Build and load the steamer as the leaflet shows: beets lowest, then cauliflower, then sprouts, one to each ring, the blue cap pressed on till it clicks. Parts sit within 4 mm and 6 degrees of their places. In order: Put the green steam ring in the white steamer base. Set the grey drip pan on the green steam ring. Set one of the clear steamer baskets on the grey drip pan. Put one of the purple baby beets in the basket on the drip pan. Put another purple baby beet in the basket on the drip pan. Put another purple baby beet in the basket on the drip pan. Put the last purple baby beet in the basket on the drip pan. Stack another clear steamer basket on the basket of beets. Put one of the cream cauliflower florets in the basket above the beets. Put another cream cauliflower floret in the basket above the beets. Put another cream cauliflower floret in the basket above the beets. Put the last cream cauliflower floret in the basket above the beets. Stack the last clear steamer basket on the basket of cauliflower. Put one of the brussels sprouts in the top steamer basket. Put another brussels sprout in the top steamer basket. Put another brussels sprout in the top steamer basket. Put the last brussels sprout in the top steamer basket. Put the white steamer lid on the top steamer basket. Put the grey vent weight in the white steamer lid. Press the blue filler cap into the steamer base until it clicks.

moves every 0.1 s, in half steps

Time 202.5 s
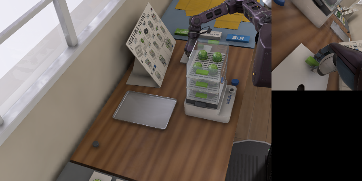C542 R550758585503600506463507408011t513526604i519550605m505550605r492534551l482534546e618698614

R501450498
R499426497
R499408497t502520492i499491497r500501498l500501499
R501402498
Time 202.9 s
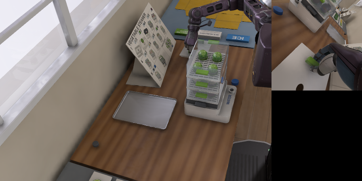C542 R550747585502600506462507408011t513526605i519550605m505549605r492534549l482533544e620695614

R501400498
R500398496
R500400491
R499402482
